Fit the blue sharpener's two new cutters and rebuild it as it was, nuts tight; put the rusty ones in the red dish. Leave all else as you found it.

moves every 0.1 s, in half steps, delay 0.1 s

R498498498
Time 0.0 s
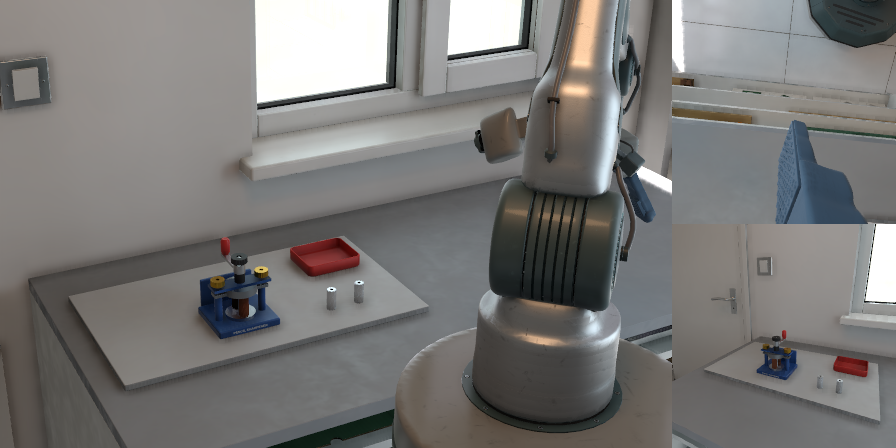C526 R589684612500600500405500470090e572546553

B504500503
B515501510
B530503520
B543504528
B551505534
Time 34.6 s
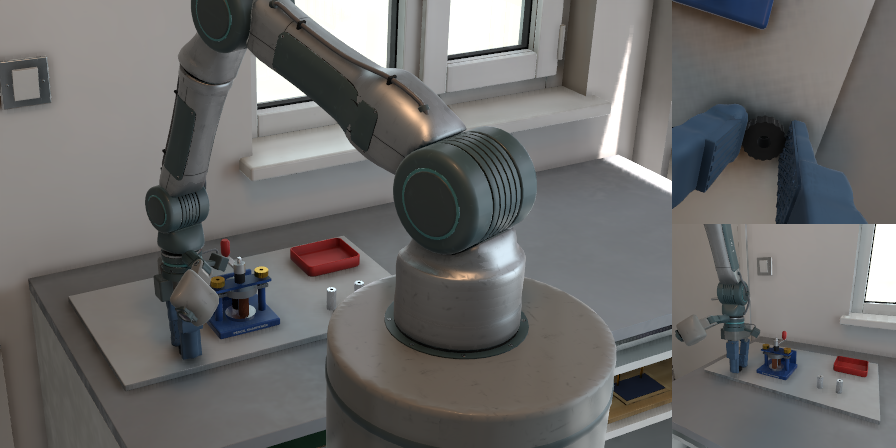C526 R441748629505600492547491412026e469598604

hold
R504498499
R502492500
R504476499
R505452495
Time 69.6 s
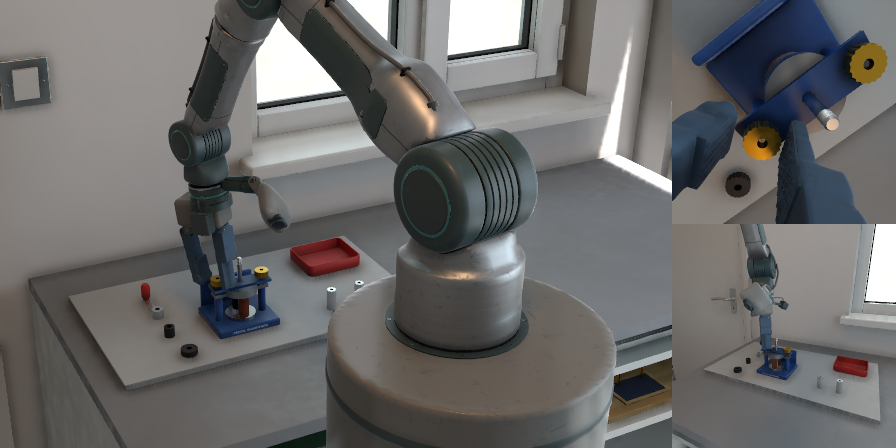C526 R453729653513599493585486449032e481588610

R488496489500618500500
R487498493500618502500
R488498498500618502500
R489498502500610502480
R493496503500570502500
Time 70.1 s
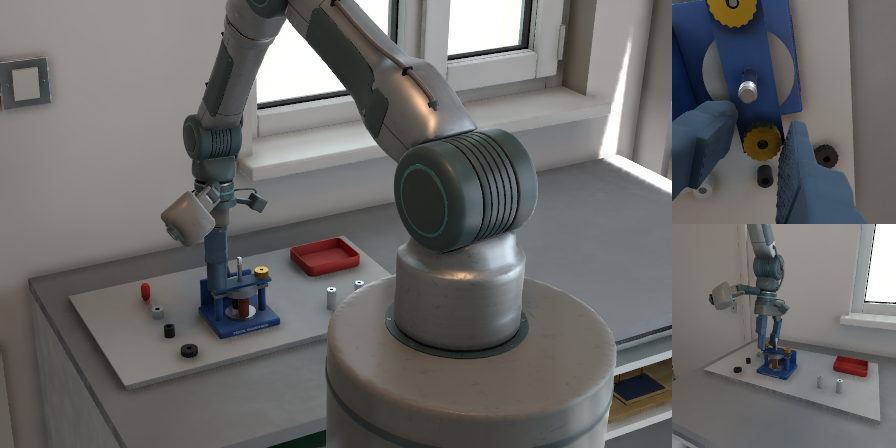C526 R450729651500599486494486401032e484588612

R500498502500518502500
R506498499500454502500
R513498498500406500500
R514498501500384500500
R514498503502380500500
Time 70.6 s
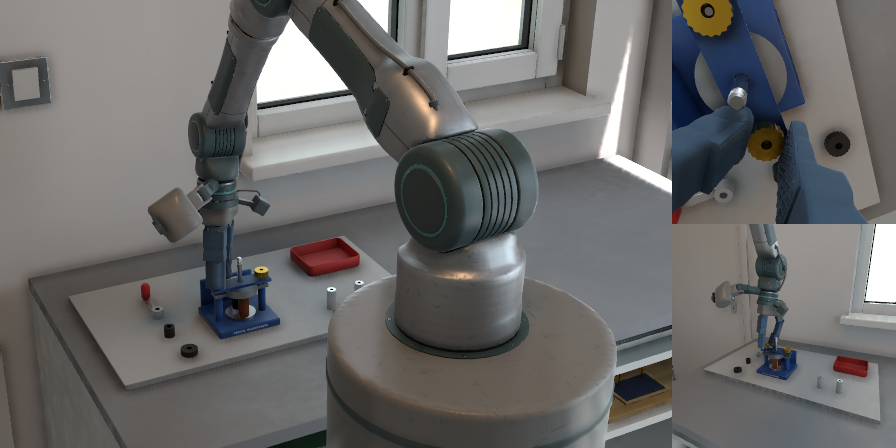C526 R450729651500599485497485401022e484589612

R513498505502380500500
R511498506502382498500
R511498508500382498500
R508498510500382498500
R506498509500382498500
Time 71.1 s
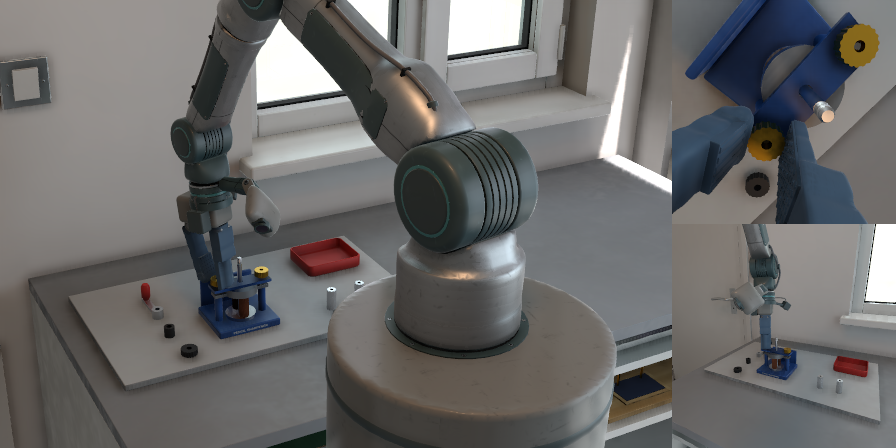C526 R453729653512599493587486452022e481589610

R502498511500382500500
R500498510500382500500
R498498508502390500510
R501498504502430500500
R504498501500482498500
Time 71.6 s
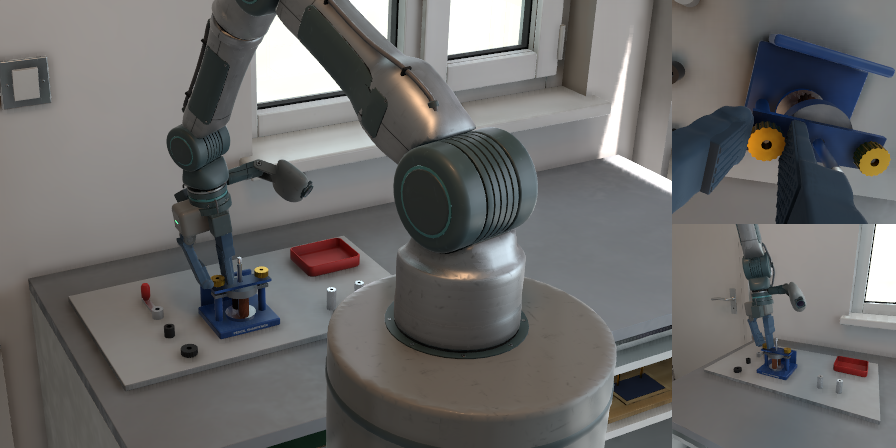C526 R452729656511599508584486553022e480586608

R507496495500546500500
R510496490500594500500
R509498487500616500500
R505498485500618500500
R499498484500618500500
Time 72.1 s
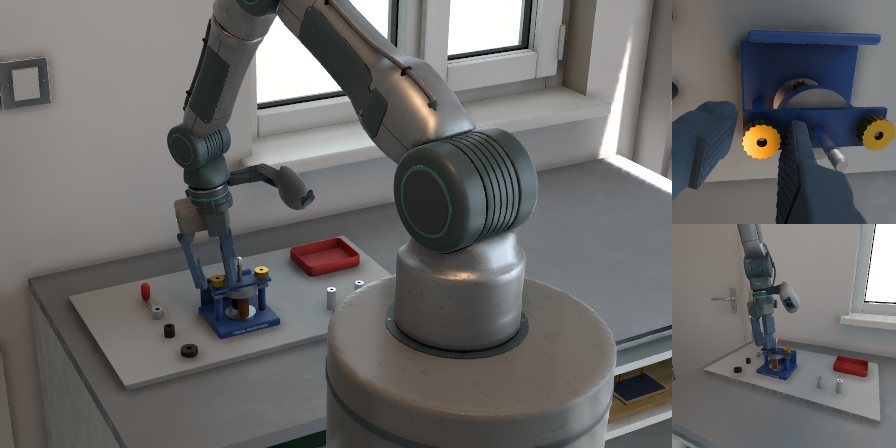C526 R454729655514599502598486511032e480587609

R497498483500618502500
R493498484500618502500
R490496488500618502500
R488496489498618502500
R489498494498618502500
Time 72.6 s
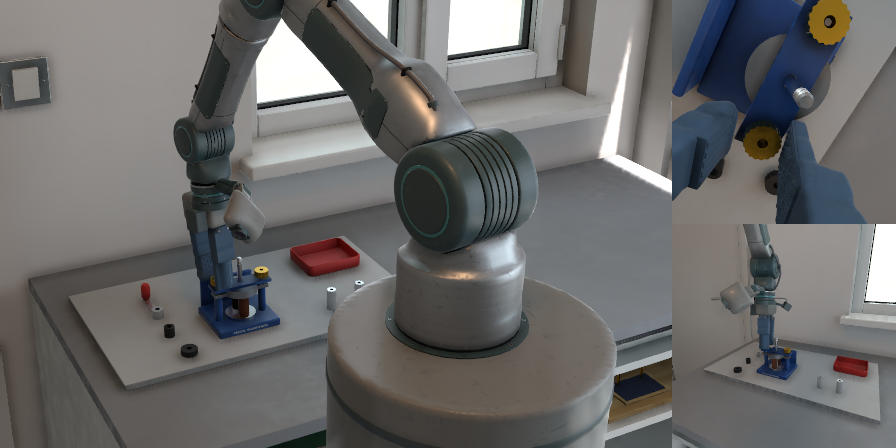C526 R452729651508599489555486418032e482588611

R488498498500618502500
R487498502500610502500
R491496502500570502500
R500498500500526500500
hold
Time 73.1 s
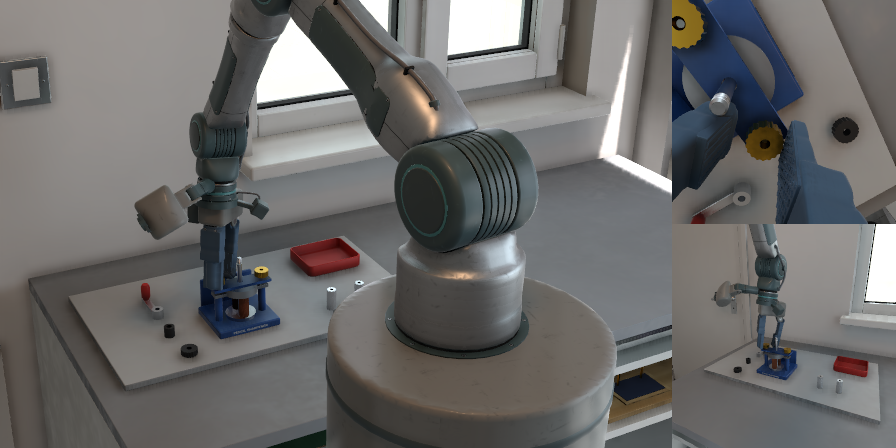C526 R449729651496599486465486407032e485588612

hold
R502498498500498502481
R504496501500490502500
R508496500500452500500
R513496498502408500500
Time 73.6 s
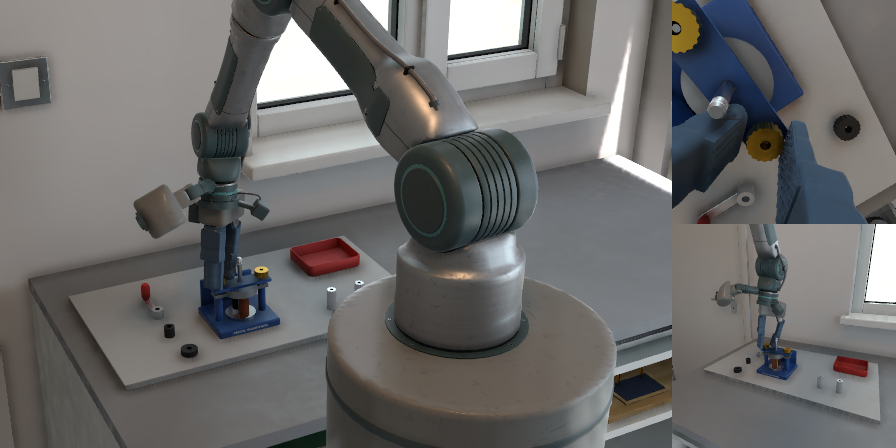C526 R449729651495599486466485407023e485588612

R515496499502384500500
R514496503500380498500
R513496505500382498500
R511496506500382500500
R511496508500382500500
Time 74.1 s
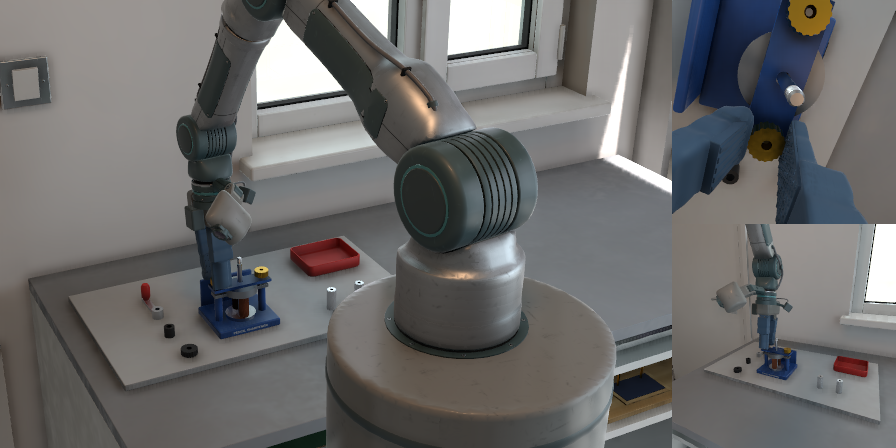C526 R452729652508599489558486420022e482589611

R508496510500382498500
R506496509500382498500
R502496509500382500500
R500496510500382500500
R498496508502390500510
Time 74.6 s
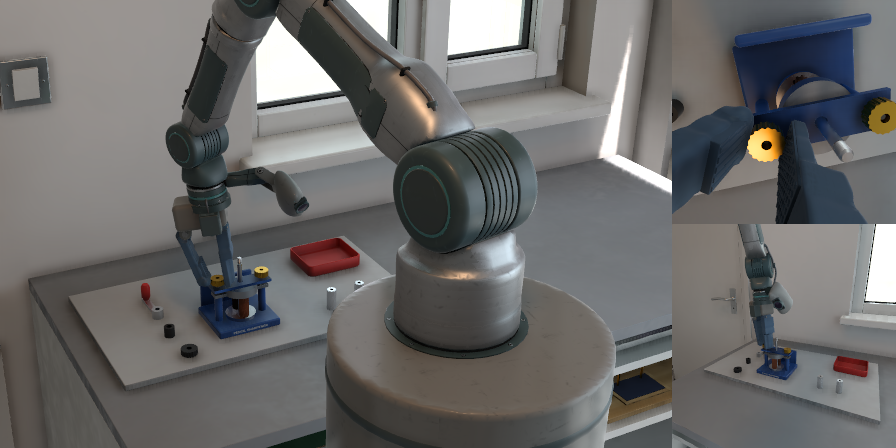C526 R453729655514599502598486515022e480587609

R501496504502430500500
R504496501500482500500
R507498495500546500500
R510500490500594500500
R509498485500616500500
